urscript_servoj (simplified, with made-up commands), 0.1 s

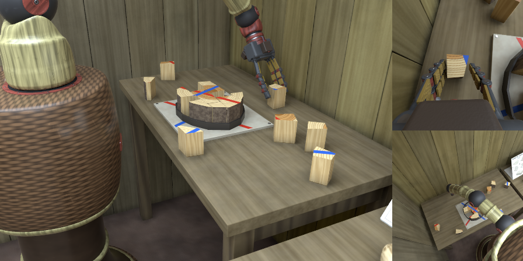R joints -30 51 25 59 -42 57 124, 723 222 56, 23 -52 -82, -91 -41 1, 57. Torso joints 194. Base. Camera 258 -904 497, 15 88 -44, 98 -17 -1
servoj([-0.5263, 0.8968, 0.4378, 1.0290, -0.7394, 0.9943, 2.1602])
rq_move(145)
set_torso([0.194])
set_base([0.000, 0.000, 0.0000])

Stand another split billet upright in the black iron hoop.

servoj([-0.5281, 0.8955, 0.4369, 1.0291, -0.7382, 0.9970, 2.1598])
rq_move(141)
set_base([0.000, 0.000, 0.0001])
